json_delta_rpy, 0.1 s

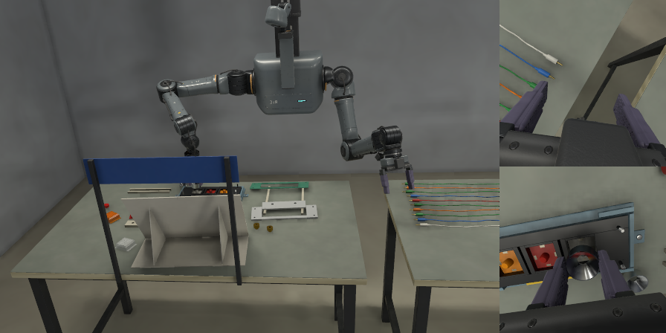R 323 -437 75, -1 0 -100, 0 -100 0, 43. L 553 435 150, 39 15 -91, 34 -94 0, 94. Base. Camera 2129 103 958, -90 -14 -40, -12 99 -7

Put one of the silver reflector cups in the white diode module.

{"right": {"position": {"x": 0.0, "y": 0.3, "z": -1.6}, "grip": 0.35}}
